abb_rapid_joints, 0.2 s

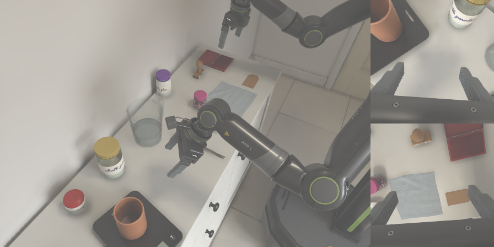R joints 50 -12 74 -5 -114 26, 622 -39 1012, 14 3 -99, -15 -99 -5, 110. L joints 13 46 96 27 -81 -138, 545 528 954, 44 30 -85, 59 -81 2, 86. Torso joints 796. Camera 265 950 1664, 33 -59 -74, -87 -50 1
T_ROB_R: MoveAbsJ [49.8,-12.4,74.5,-5.2,-113.9,26.3], vmax, fine, tool0;
T_ROB_R: g_MoveTo 110.0;
T_ROB_L: MoveAbsJ [12.5,46.3,95.7,26.6,-81.5,-137.7], vmax, fine, tool0;
T_ROB_L: g_MoveTo 86.0;
Set_torso [796.0];

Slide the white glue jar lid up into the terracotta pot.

T_ROB_R: MoveAbsJ [49.7,-11.3,74.9,-5.2,-113.8,26.2], vmax, fine, tool0;
T_ROB_L: MoveAbsJ [17.1,40.6,96.9,22.7,-85.7,-141.7], vmax, fine, tool0;
